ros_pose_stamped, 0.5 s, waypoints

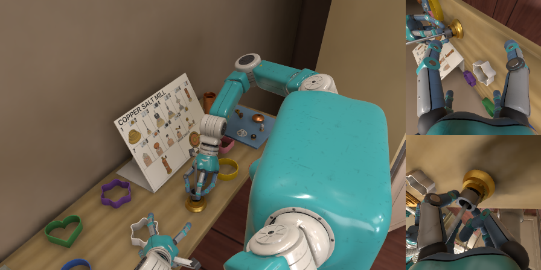R 322 -75 880, -2 52 -86, -99 -13 -5, 31, tips 0 -41 123, -17 0 79, 0 4 122, -43 0 123. L 339 144 910, 28 -77 -58, -66 28 -70, 126, tips 0 73 123, 73 0 123, 0 -73 123, -73 0 123. Base. Camera 56 627 1697, 28 -74 -62, -93 -36 1
right_pose: {position: {x: 0.3215, y: -0.0750, z: 0.8797}, orientation: {x: -0.727, y: 0.631, z: 0.184, w: 0.196}}
right_gripper: {position: 0.0313}
right_thumb: {thumb_x: 0.0000, thumb_y: -0.0407, thumb_z: 0.1233}
right_index: {index_x: -0.0173, index_y: 0.0000, index_z: 0.0790}
right_middle: {middle_x: 0.0000, middle_y: 0.0040, middle_z: 0.1215}
right_ring: {ring_x: -0.0428, ring_y: 0.0000, ring_z: 0.1231}
left_pose: {position: {x: 0.3393, y: 0.1444, z: 0.9096}, orientation: {x: 0.388, y: -0.798, z: 0.458, w: 0.046}}
left_gripper: {position: 0.1261}
left_thumb: {thumb_x: 0.0000, thumb_y: 0.0727, thumb_z: 0.1231}
left_index: {index_x: 0.0728, index_y: 0.0000, index_z: 0.1231}
left_middle: {middle_x: 0.0000, middle_y: -0.0728, middle_z: 0.1231}
left_ring: {ring_x: -0.0728, ring_y: 0.0000, ring_z: 0.1231}
base: {forward: 0.0000, left: 0.0000, turn_left: 0.000}

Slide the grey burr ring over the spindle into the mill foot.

right_pose: {position: {x: 0.3196, y: -0.0745, z: 0.8787}, orientation: {x: -0.722, y: 0.638, z: 0.183, w: 0.198}}
right_gripper: {position: 0.0168}
right_thumb: {thumb_x: 0.0000, thumb_y: -0.0320, thumb_z: 0.1220}
right_index: {index_x: -0.0173, index_y: 0.0000, index_z: 0.0789}
right_middle: {middle_x: 0.0000, middle_y: -0.0068, middle_z: 0.1145}
right_ring: {ring_x: -0.0434, ring_y: 0.0000, ring_z: 0.1230}
left_pose: {position: {x: 0.3391, y: 0.1444, z: 0.9097}, orientation: {x: 0.388, y: -0.798, z: 0.458, w: 0.046}}
